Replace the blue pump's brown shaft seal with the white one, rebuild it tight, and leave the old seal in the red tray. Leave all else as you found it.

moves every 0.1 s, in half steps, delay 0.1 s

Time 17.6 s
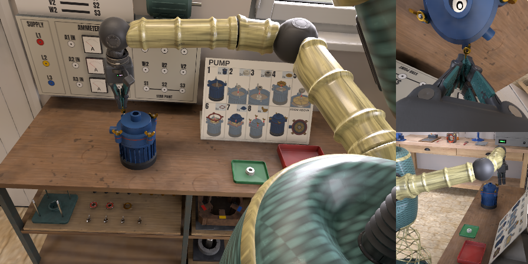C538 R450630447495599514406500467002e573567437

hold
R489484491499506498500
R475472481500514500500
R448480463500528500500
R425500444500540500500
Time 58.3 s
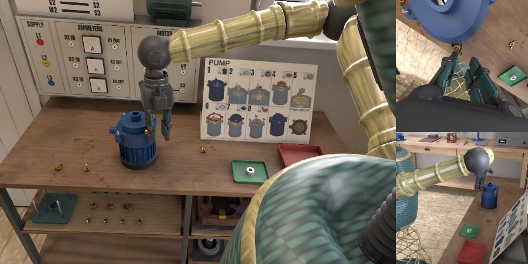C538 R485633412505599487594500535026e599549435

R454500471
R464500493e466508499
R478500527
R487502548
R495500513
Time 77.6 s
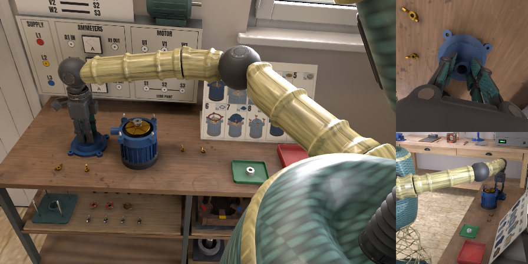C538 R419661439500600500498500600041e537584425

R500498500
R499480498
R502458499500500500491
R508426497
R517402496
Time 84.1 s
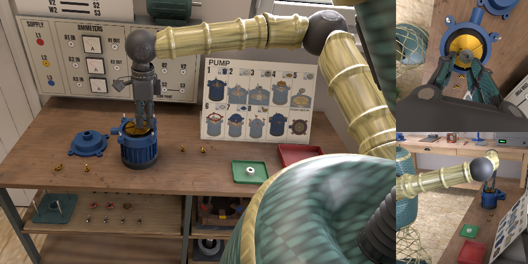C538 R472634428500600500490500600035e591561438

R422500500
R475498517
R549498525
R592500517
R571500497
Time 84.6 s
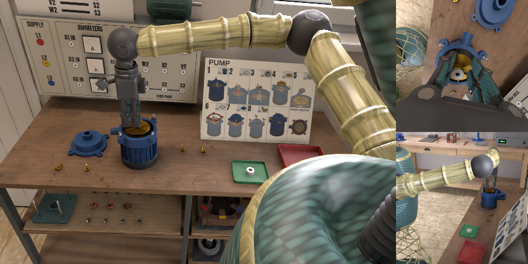C538 R463633429501600500490500600036e583562437

R521498481
R451500475e453504496
R409500485
R427500499
R478498518
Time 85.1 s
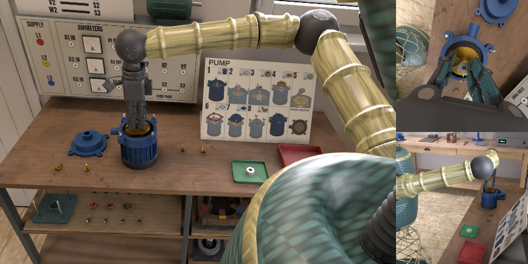C538 R463633427500600501491500600035e582561437

R549498525
R591500515
R571498497
R521498481
R451500475
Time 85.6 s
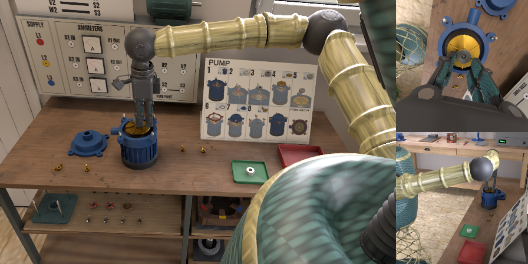C538 R472633429499600500490500600034e591561438

R408500483
R428500501
R479500519e483512500
R550498524e550510512
R592500514
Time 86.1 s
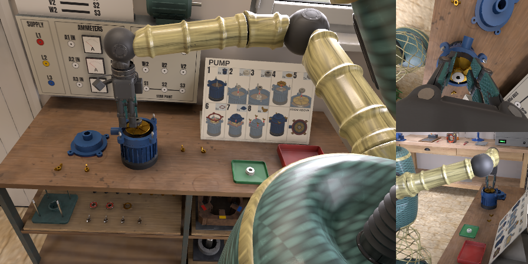C538 R459633428501600500490500600035e579562436

R566500503
R513500491
R472500488
R458500492500500500465
R474500498500500500500
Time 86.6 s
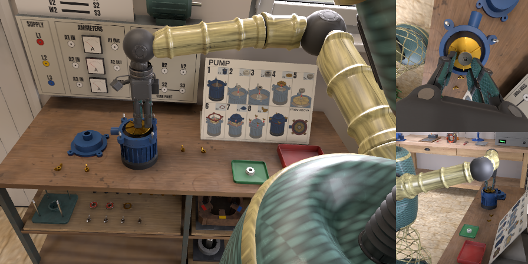C538 R469633428500600500490500599035e589561438

R493500500
hold
R500498500
R500494500
R500488500
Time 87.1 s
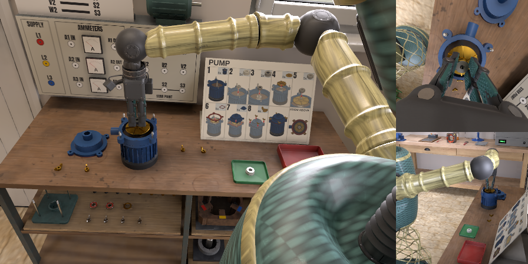C538 R466633428500600500490500599024e585562438

R499486498
R499488498
R500492500
hold
hold
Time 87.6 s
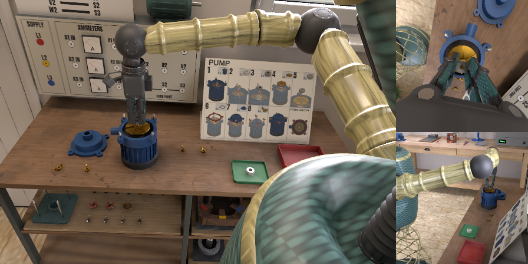C538 R466630428500600500490500599024e585560437

hold
R512482497
R532468493
R564468487500502500500
R591484484500504500500
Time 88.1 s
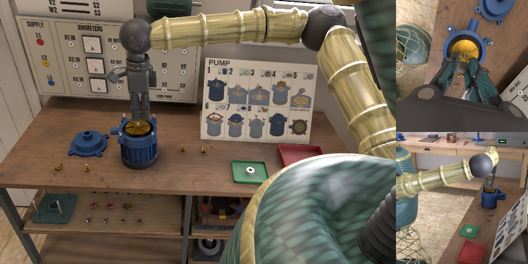C538 R470626427500600500490500600024e589558437

R607502482499504498500
R611516482499504498500e604508504
R610530480499504498500e604522504
R606542481497504499500
R601554481499504498500
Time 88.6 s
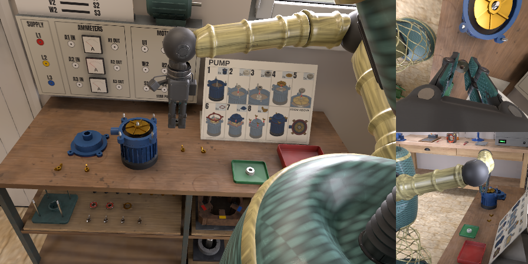C538 R499629422499600501494499600024e616558438

R594562482499504498500
R585574483
R576584487499502498500
R561594490499502498500e549552500
R545598491499502498500e532556505
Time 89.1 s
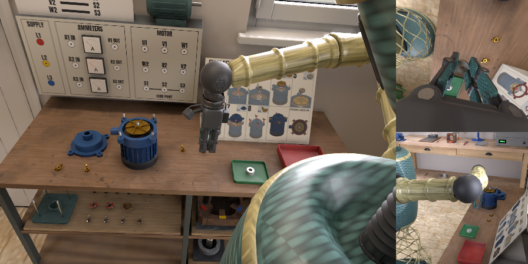C538 R523649418500600500497500600024e639567436

R527586494e513546505
R511568498
R503552498
R500536500
R500518500
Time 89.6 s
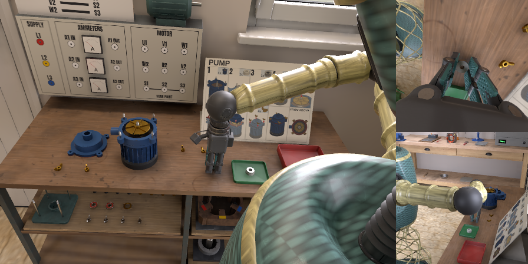C538 R528669417500600500498500600024e642578438

R500504500
hold
hold
R500504500500500500518
hold
hold
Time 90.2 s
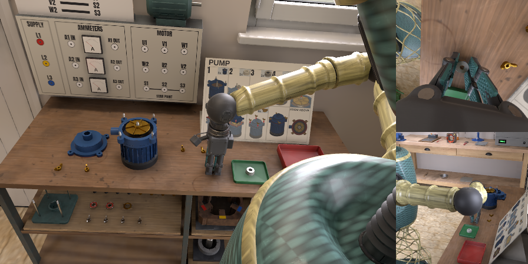C538 R528670417500600500498500600027e642579438

hold
R500494500
R500482500
R497456499
R490428500
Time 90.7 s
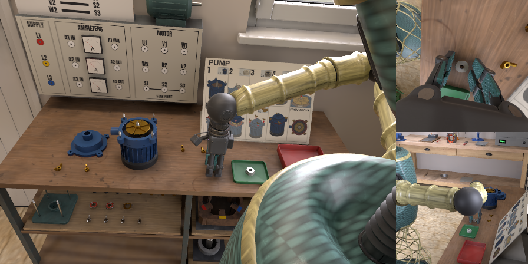C538 R528669417500600500498500600042e642578438

R477410501e491458494
R463402506e476458497
R446406510500498500500e458454499
R430412511e439454503
R417422513500496500540e426460505
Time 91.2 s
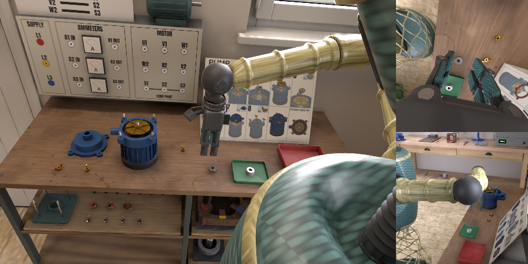C538 R521646419500600500497500600042e638567436

R409434516500496500540e417466506
R405444517500496500540e409472505
R398454517500496500520e403478504
R395466516e399486501
R392476519501496502500e398492500
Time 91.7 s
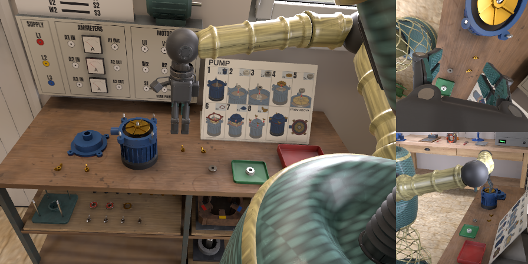C538 R496628423500600499493501600088e615558438

R393490518501496502500e397500498
R398506517501496502500e403508496
R420520514e423516497
R451530510
R479528505
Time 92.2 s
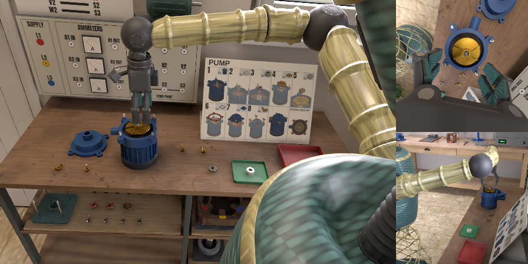C538 R468627427501600499490501600088e588558437

hold
hold
hold
R498518501502498499500
R497536502
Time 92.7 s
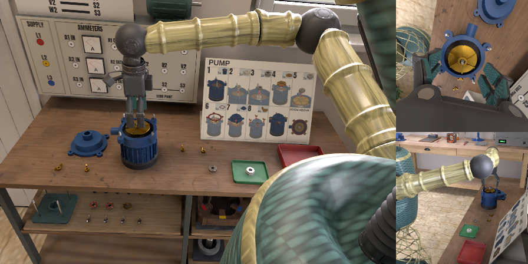C538 R466630428500600500490500600088e586560437

R498544501500500500500
R500540500
R502524499
R499508498
hold
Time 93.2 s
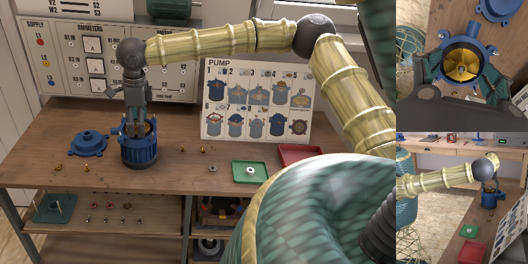C538 R465639428500600500490500599088e584564438

R500500500500500500460
R500500500500500500460
R500498500500500500460
R499498498500500500460
R500496500500500500490
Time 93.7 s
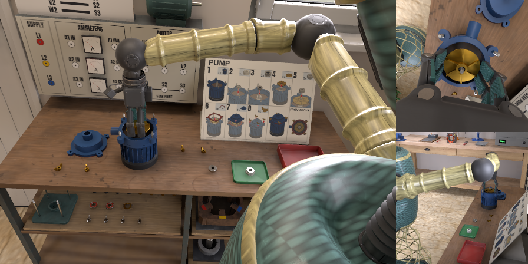C538 R465640428500600500490500599073e584565438

R500484500500500500490
R500472500500500500490
R500466500
R500470500
R499482498
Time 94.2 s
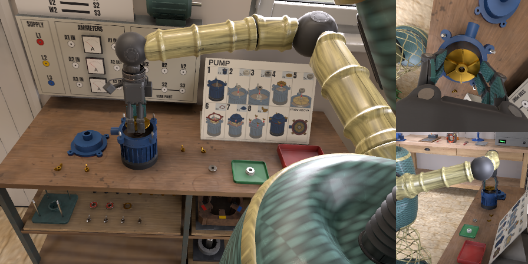C538 R465635428500600500490500599073e585562438

hold
R500498500
hold
hold
hold
R503476505
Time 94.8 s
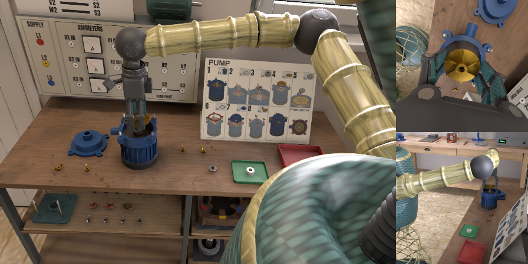C538 R465633428500600500490500599073e585561437

R511454516
R532446546501502502500
R552458576501506502500
R562490593500506500500e558514511
R563524595501506497500
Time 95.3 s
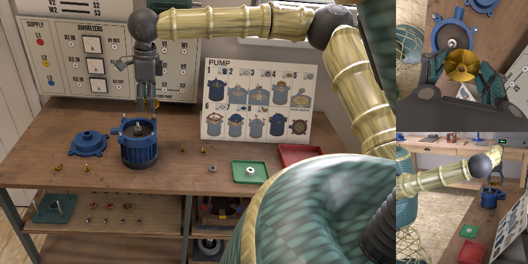C538 R474623440499600500493500600073e593557437

R557558587501506497500
R548576574500504500500
R541594559501504502500
R533606548
R523616533502502499500
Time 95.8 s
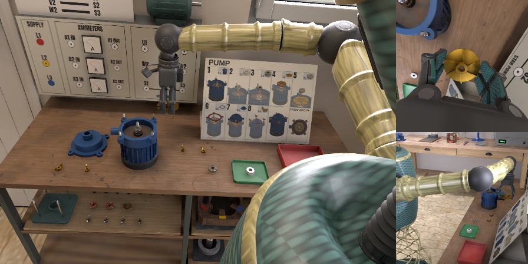C538 R487642461500600500497500600073e605568441

R514614520e501560512
R507600510
R502578503
R499554498
R499536498
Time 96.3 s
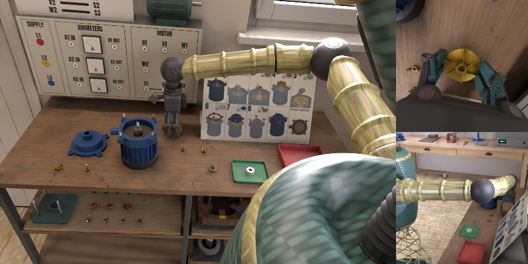C538 R490668466500600500498500600073e605582444

R499518498
hold
R500504500
hold
R500504500500500500515
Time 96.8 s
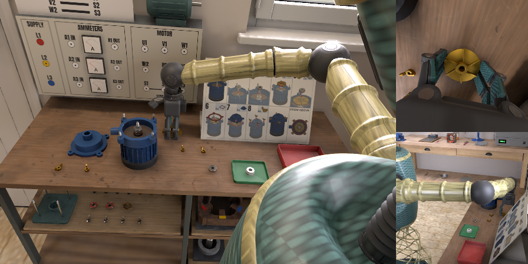C538 R490671466500600500498500600073e605584444

hold
hold
hold
R499496498
R499486498
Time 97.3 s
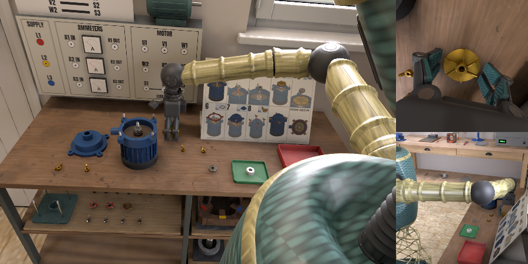C538 R490672466500600500498500600088e605585444

R499470498500500500460
R499436498500500500460
R498406497500500500460
R497384495500500500470
R495376489e505446489
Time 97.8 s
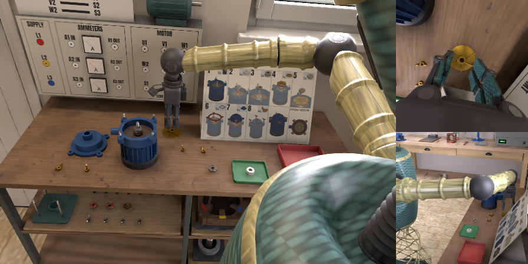C538 R490656465500600500498500600042e606578443

R490374485e499446488
R485376479e493444486
R478378469500498500500
R471386457500496500500
R457406437499496498500
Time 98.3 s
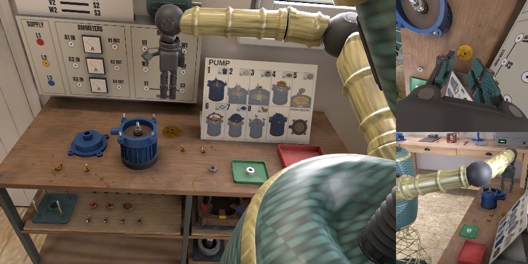C538 R486622459499600501497499600040e606562439

R445436419499494498500
R437484408499494498500
R435526406500494500500
R443562418500494500500
R454578432e453532506
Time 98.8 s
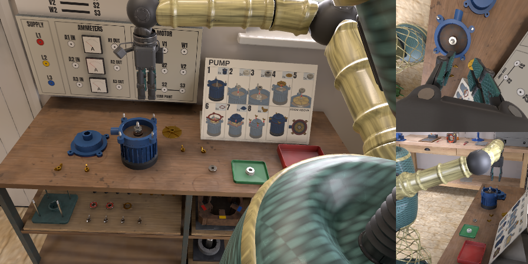C538 R471615437500600501491499600040e593553436

R472574456
R487556477498498501500
R496528491
R498508497
hold
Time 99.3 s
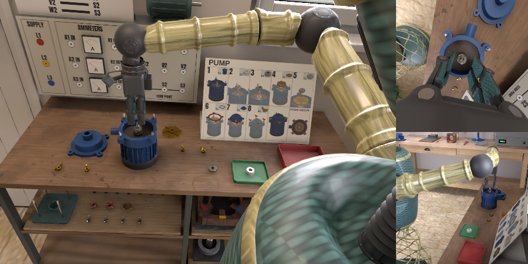C538 R465630428500600500490500599040e585560437

hold
R503526501
R502550499
R500552500
R500538500
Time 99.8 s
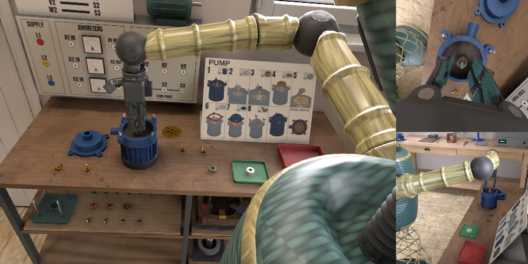C538 R465637428500600500490500599040e585562438

R502518499
R499504498
hold
R500500500500500500460
hold
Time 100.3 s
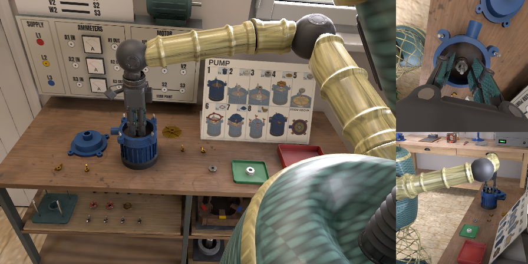C538 R465640428500600500490500599040e584564438

hold
hold
hold
hold
R499488498
R499468498
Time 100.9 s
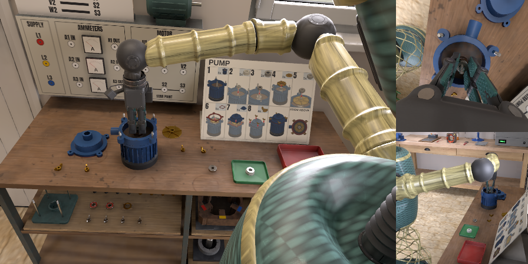C538 R465640428500600500490500599021e584564438

R499454498
R500454500
R500468500
R500486500
hold
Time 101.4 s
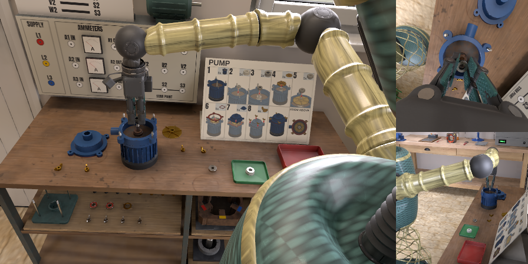C538 R465631428500600500490500599021e585560437

hold
R508478497
R522456492500502500500
R555454481500504500500e556478500
R586472470500504500500e583484504
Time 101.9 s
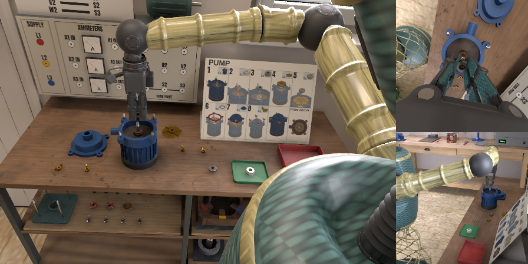C538 R467626427500600500490500600021e588557436

R603502466500504500500e595494505
R606530464499506498500e595508505
R598558466499506498500
R589576470499504498500
R574590473499504498500
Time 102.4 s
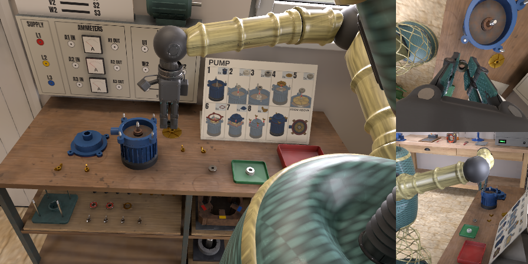C538 R493629419499600501495499600021e612557437

R560602478499504498500
R543610485e526556514
R529610490499502498500e510560515
R517596493e501548512
R509576496e497540509
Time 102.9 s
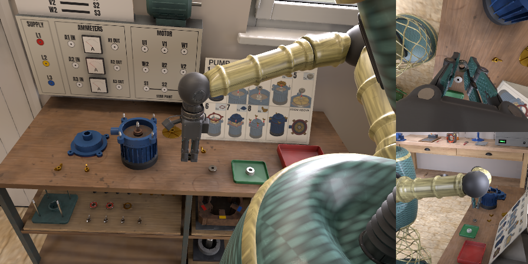C538 R508657414500600500498500600021e622570440

R503554498
R500536500
R498518501
hold
hold
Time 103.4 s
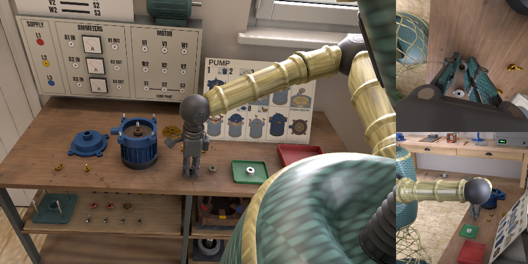C538 R509670413500600500498500600021e621576442

R500504500500500500519
hold
hold
R499500498
R499492498
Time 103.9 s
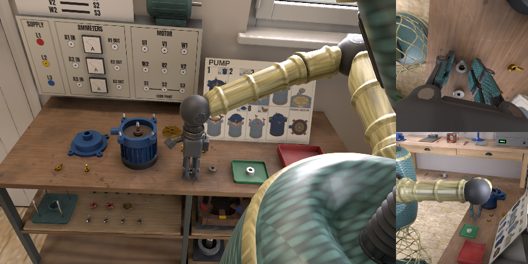C538 R509670413500600500498500600040e621577442

R499480498
R498454501
R496422501
R488398503e506454488
R480386506500498500500
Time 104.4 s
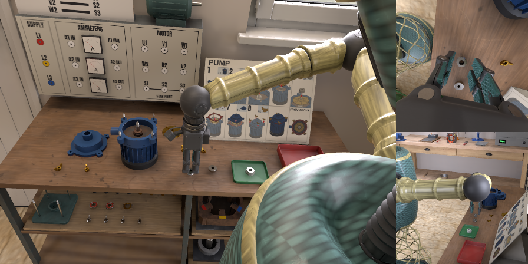C538 R509661414500600500498500600040e622571441

R466384511
R451386514500498500500
R436398520500496500503
R422412527499496498500e433470495
R407432530499496498500
